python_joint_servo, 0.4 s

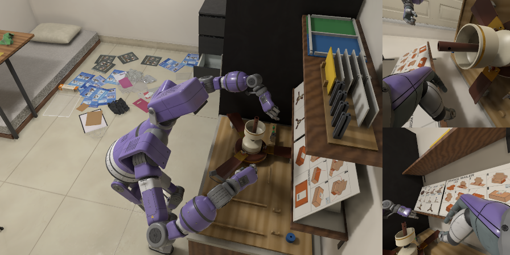R joints 66 56 -10 115 102 -54 24, 494 -145 1169, 3 82 -57, 85 27 44, 11, tips 15 28 124, 15 65 125, 7 44 74, -10 40 66. L joints 83 64 -34 91 97 -59 -88, 621 330 1068, 76 8 -65, -9 100 1, 28, tips 15 -17 124, 15 -77 126, 6 -44 74, -10 -40 66. Torso joints 408. Base. Camera 454 -946 2181, -17 69 -71, 97 23 -1
right.servo_j([1.154, 0.970, -0.175, 2.011, 1.785, -0.949, 0.420])
right.gripper.move(0.011)
right.move_thumb(0.015, 0.028, 0.124)
right.move_index(0.015, 0.065, 0.125)
right.move_middle(0.007, 0.044, 0.074)
right.move_ring(-0.010, 0.040, 0.066)
left.servo_j([1.448, 1.120, -0.599, 1.583, 1.697, -1.025, -1.540])
left.gripper.move(0.028)
left.move_thumb(0.015, -0.017, 0.124)
left.move_index(0.015, -0.077, 0.126)
left.move_middle(0.006, -0.044, 0.074)
left.move_ring(-0.010, -0.040, 0.066)
torso.move(0.408)
base.move(0.000, 0.000, 0.000)

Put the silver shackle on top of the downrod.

right.servo_j([1.156, 0.970, -0.174, 2.011, 1.786, -0.949, 0.421])
right.move_ring(-0.010, 0.041, 0.065)
left.servo_j([1.354, 1.038, -0.628, 1.305, 1.835, -1.082, -1.871])
left.move_thumb(0.015, -0.017, 0.125)
left.move_middle(0.007, -0.044, 0.074)
